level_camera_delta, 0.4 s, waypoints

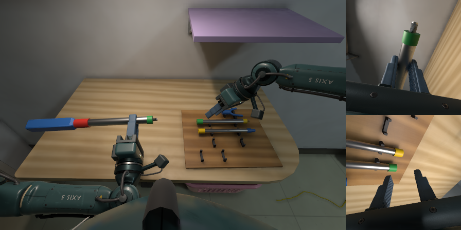R 144 399 398, -49 86 14, -74 -32 -59, 40. L -115 348 313, -6 -17 98, 2 98 17, 21. Base. Head -3 46. Camera 527, 0 72 70, 100 0 0

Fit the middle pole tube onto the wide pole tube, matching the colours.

R492522522531429457500 L500500500500500501480 B500500500
